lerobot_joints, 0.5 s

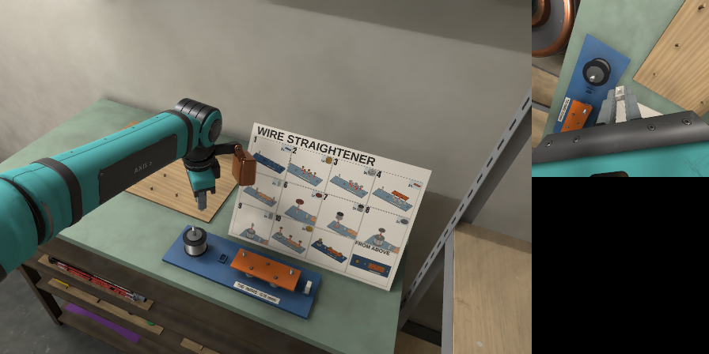R joints 25 -3 107 1 76 44, 570 -229 129, 2 2 -100, 93 36 3, 15. Camera -41 -347 763, 74 -4 -67, 1 -100 7
{"j1.pos": 24.7, "j2.pos": -3.5, "j3.pos": 106.7, "j4.pos": 1.4, "j5.pos": 75.9, "j6.pos": 44.1, "grip.pos": 14}

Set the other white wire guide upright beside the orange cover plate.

{"j1.pos": 37.4, "j2.pos": -6.9, "j3.pos": 116.8, "j4.pos": 8.5, "j5.pos": 68.1, "j6.pos": 69.2, "grip.pos": 7}
